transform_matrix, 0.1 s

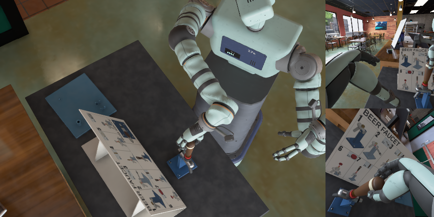R 576 14 265, 0 0 -100, 74 -67 0, 30, tips 12 18 105, 21 60 105, 5 61 105. L 457 269 331, 29 -73 -62, -95 -16 -26, 81, tips 13 10 103, 18 -89 104, 3 -89 105. Base. Camera 1080 176 1522, -41 -22 -89, -50 86 2
right matrix: 0.674 0.738 0.002 0.576 0.738 -0.674 -0.001 0.014 0.001 0.002 -1.000 0.265; gripper: 0.030; thumb: 0.012 0.018 0.105; index: 0.021 0.060 0.105; middle: 0.005 0.061 0.105
left matrix: -0.093 -0.953 0.290 0.457 -0.669 -0.156 -0.727 0.269 0.737 -0.261 -0.623 0.331; gripper: 0.081; thumb: 0.013 0.010 0.103; index: 0.018 -0.089 0.104; middle: 0.003 -0.089 0.105
base: 0.000 0.000 0.000

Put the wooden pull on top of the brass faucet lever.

right matrix: 0.307 0.952 0.001 0.576 0.952 -0.307 -0.001 0.013 0.000 0.001 -1.000 0.265; gripper: 0.036; thumb: 0.012 0.015 0.105; index: 0.021 0.063 0.105; middle: 0.005 0.063 0.105
left matrix: -0.092 -0.953 0.290 0.457 -0.671 -0.156 -0.725 0.268 0.736 -0.261 -0.624 0.331
